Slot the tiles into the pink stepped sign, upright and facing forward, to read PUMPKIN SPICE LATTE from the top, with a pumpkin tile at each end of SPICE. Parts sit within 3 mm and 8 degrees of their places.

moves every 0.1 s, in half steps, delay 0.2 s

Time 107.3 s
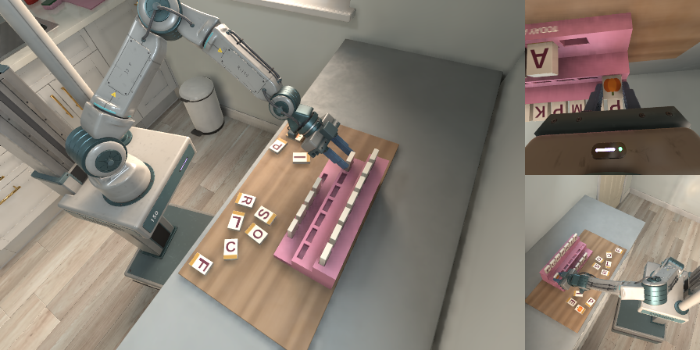C556 R544659359570556456553501585035e436580419

hold
R500500500
R495496502
R481486510499500502500
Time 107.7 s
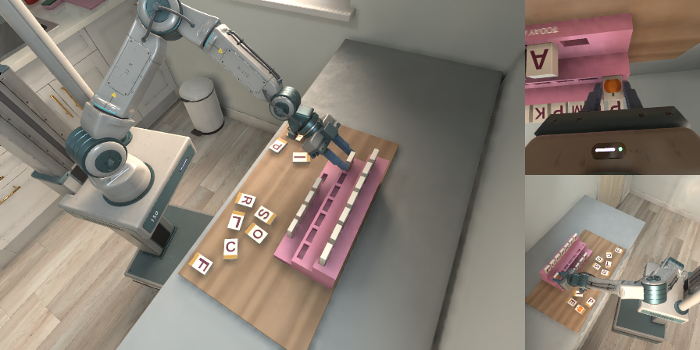C556 R544659359570557456553500585040e436579418

R466474517494496506500
R461478514481484523500
R460490498466470541507
R456502482458458553500
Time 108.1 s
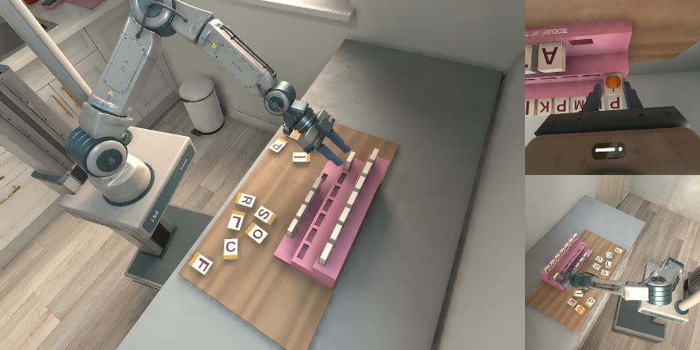C556 R538656362568559456549508587040e430576421

R445506476456452556500
R438508471458446557500
R437510469461442556500
R433512467464440553500
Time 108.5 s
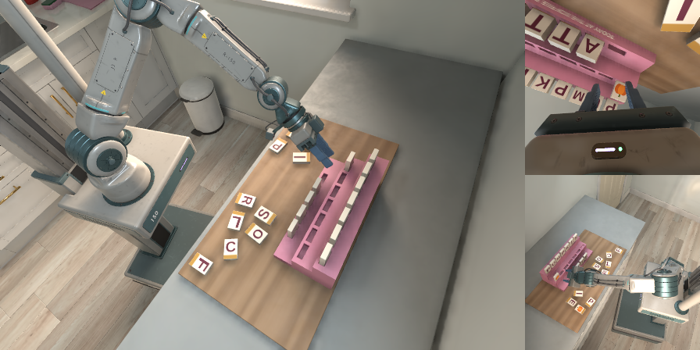C556 R528657358557570457508547588047e427567413

R432514465466438552500
R430516464467434550500
R433516463470432549500
R432518465471430545500
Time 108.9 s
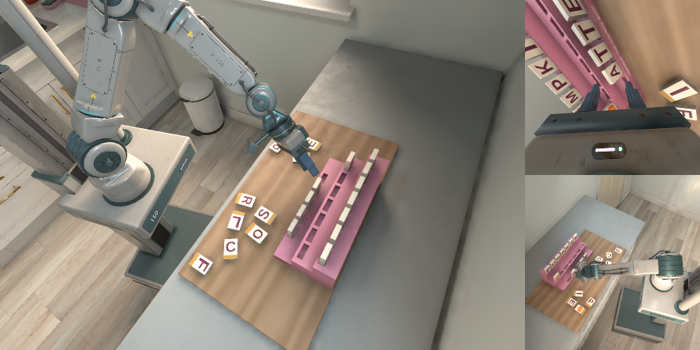C556 R514660351547580462453559565047e424556398

R435518464472428541500
R435520464473426539500
R436518464474426537500
R438520467474424535500
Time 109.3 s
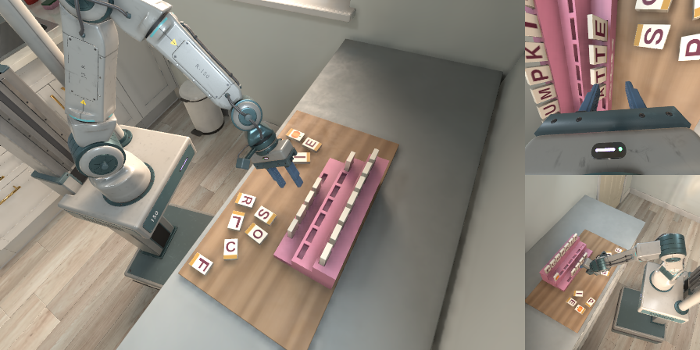C556 R501664344540586467414547519047e420549383

R441520468475422534500
R445520469476422532500
R448520473475422529500
R459520479476428525500
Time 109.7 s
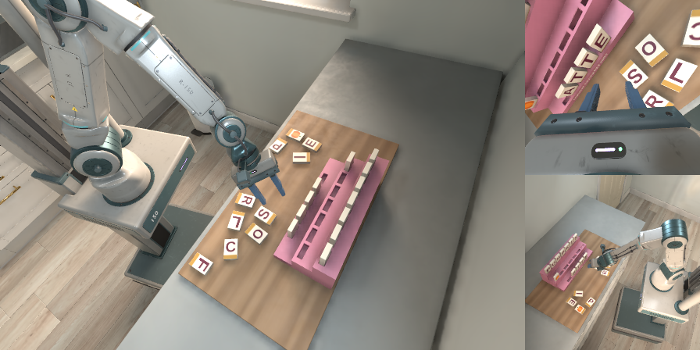C556 R489668337536589472410524463047e417546371

R471518485480438520500
R483514489484452515500
R489510494490466511500
R496506499
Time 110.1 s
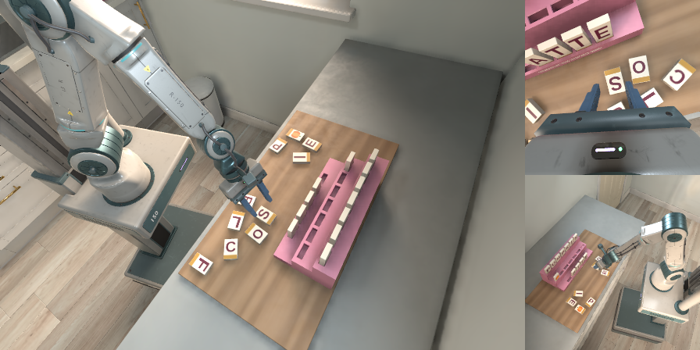C556 R482671334534590474434503425047e416545366

R500502500499496502500
hold
hold
R500518500498498499500
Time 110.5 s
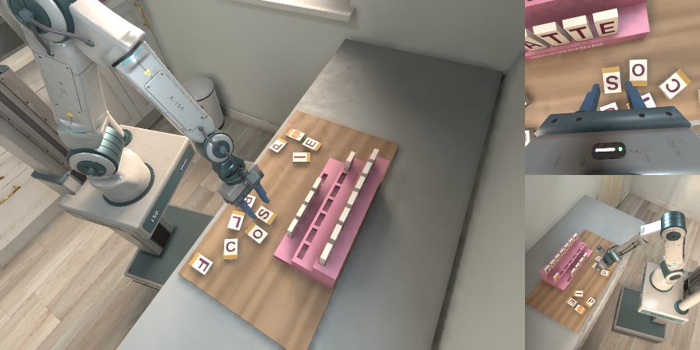C556 R481672334533591475440500420047e416545364

R500536500
R501538503500496500500
R500526500
R499512497
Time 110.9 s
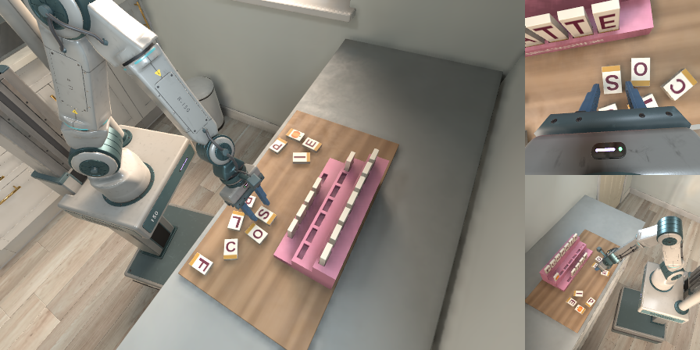C556 R482678334534591475441500419047e422548371

hold
R500500500
R498500499500500500479
hold
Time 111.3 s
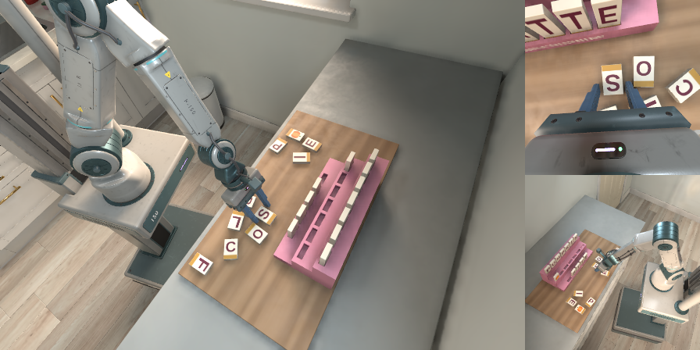C556 R482679334534591475441500419047e424550373

hold
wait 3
R500486500
R500472500501504498500
R506464500514518490500
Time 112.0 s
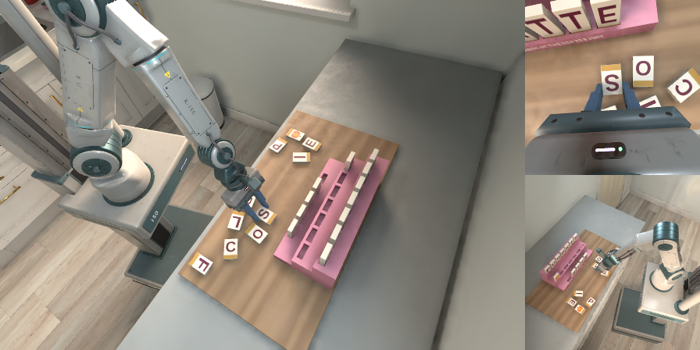C556 R481679334534591475441500419035e423549372

R514464503528532480500
R526462503539546474500
R537460509545552470500
R550456514550558467500
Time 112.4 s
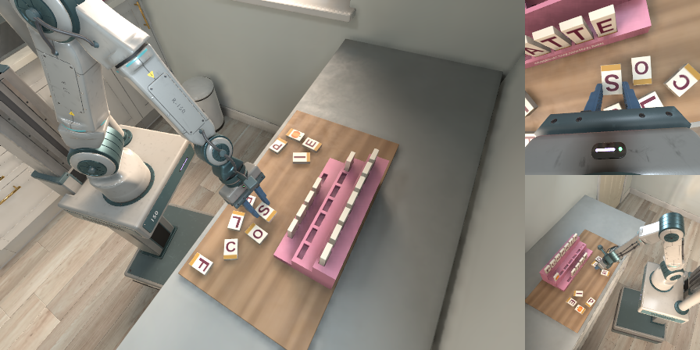C556 R483672334539590481430515430035e415544360

R558454517553562464500
R564452517556564463500
R569452521556564463500
R572452520556566463500
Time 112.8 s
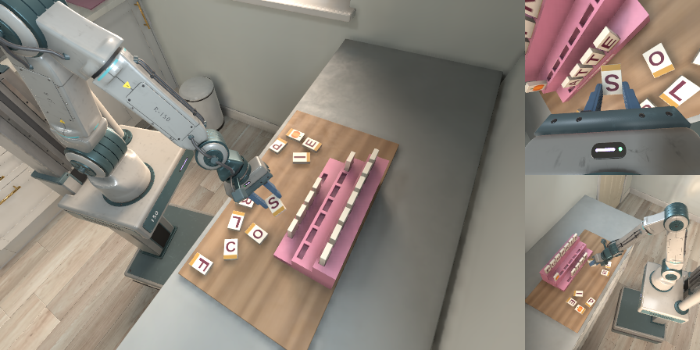C556 R494663337554584492418551475035e410543352

R571454521556566463500
R573456522554566462500
R572460520554564462500
R572464520556564463500
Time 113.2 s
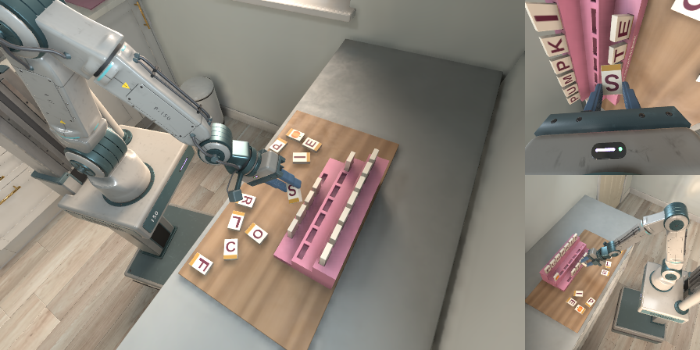C556 R508653341572569493437569535035e412544355

R570468519556566463500
R568476518555566465500e545518523
R565482519555566465500
R560492515553564464500
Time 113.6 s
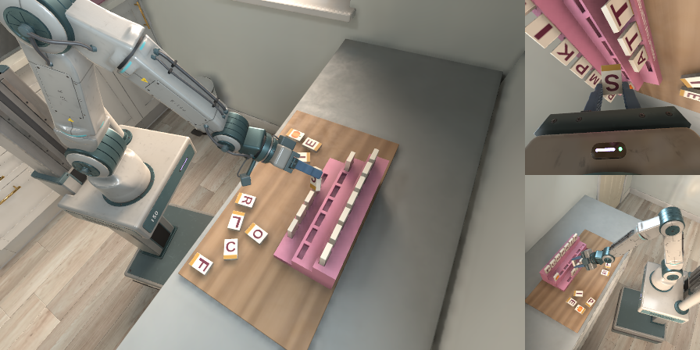C556 R523646345582554481482557580035e420547360

R551502516551560465500
R538514512544552471500
R527522508536542477500
R516524504525530484500
